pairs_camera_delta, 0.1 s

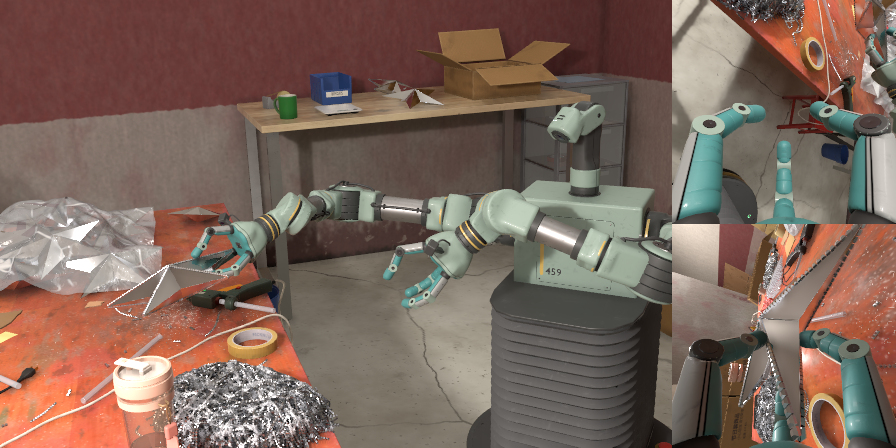R -275 88 1571, -75 47 -47, 35 88 32, 38, tips 0 -29 145, 23 12 145, -23 12 145. L 130 126 1439, -72 62 32, -67 -74 -6, 53, tips 0 40 146, 27 -16 145, -27 -16 145. Camera 1378, -5 -96 -29

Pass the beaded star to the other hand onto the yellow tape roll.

R: position x=+63 y=-14 z=-12 rotation rx=-0.5 ry=-9.3 rz=-2.9 grip=-15 thumb thumb_x=+0 thumb_y=+10 thumb_z=-4 index index_x=-10 index_y=-6 index_z=-4 middle middle_x=+9 middle_y=-8 middle_z=-4 | L: position x=-43 y=-30 z=+8 rotation rx=+3.6 ry=-7.3 rz=+11.4 grip=-8 thumb thumb_x=+0 thumb_y=-4 thumb_z=+0 index index_x=-1 index_y=+0 index_z=+0 middle middle_x=+1 middle_y=+0 middle_z=+0
